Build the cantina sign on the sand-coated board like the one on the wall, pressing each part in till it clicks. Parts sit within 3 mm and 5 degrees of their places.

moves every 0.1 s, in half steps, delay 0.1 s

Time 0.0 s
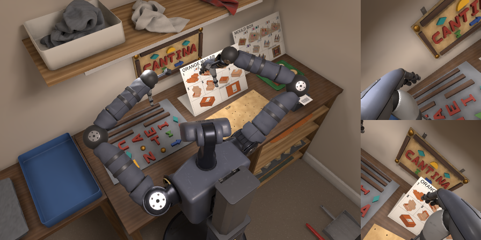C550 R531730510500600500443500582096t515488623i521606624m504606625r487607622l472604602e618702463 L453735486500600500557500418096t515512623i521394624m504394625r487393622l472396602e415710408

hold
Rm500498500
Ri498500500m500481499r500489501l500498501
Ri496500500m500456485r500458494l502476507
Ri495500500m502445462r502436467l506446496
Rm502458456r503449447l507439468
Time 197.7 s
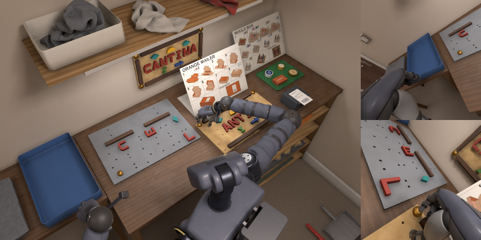C550 R527802498498600500409498541034t515512625i515580626m506544574r490540566l479539559e620746453 L420750347500600500573500432096t515512623i521394624m504394625r487393622l472396602e420741262

R486456496500502498500i499496499
R473452489500506500500i499489500
R442464482498510502500i499489501
R410482476496512502500
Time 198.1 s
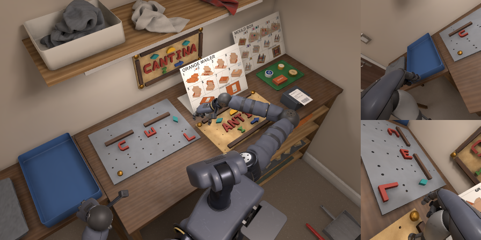C550 R523796497499600499410500543044t515508625i515591625m506544574r490540566l479539559e618747455 L419749347500600500573500432096t515512623i521394624m504394625r487393622l472396602e420741262

R394494472496516502500e425530556 Le502500500
R393496470498516502500i500499500
R395496468498516504500
R397502469498516504500
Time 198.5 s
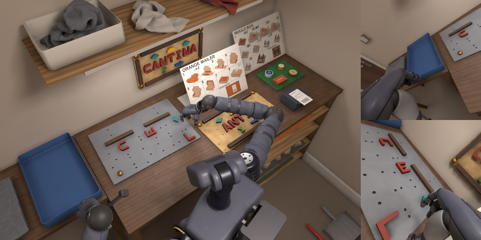C550 R502793491498600497415500552042t515508625i515586626m506544574r490540566l479539559e603753466 L419750348500600500573500432096t515512623i521394624m504394625r487393622l472396602e420741262

R395502470498516504500
R395500470498516504500
R395500470498516504500
R395500470498516504500e388510516
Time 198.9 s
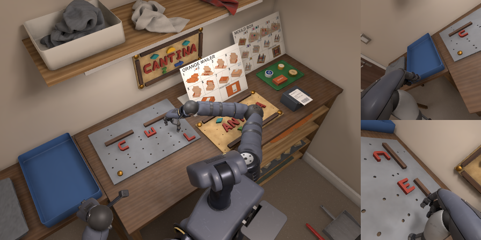C550 R480793485495600495421499562042t515508625i515586626m506544574r490540566l479539559e581758475 L419750348500600500573500432096t515512623i521394624m504394625r487393622l472396602e420741262

R395500468498516504500e386506508
R397500469498516504500e389504500
R397502469498516502500
R395500470498516502500
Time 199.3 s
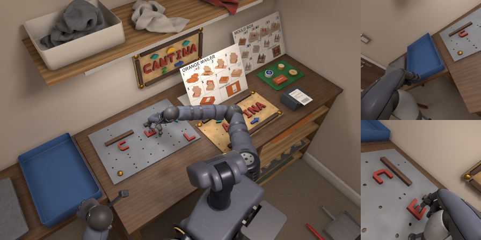C550 R457793478492599493429499571042t515508625i515586626m506544574r490540566l479539559e557760477 L419750347500600500573500432096t515512623i521394624m504394625r487393622l472396602e420741262

R395500470498516504500
R397500471498518504500
R397504471498518504500
R403512471498516504500e406494455
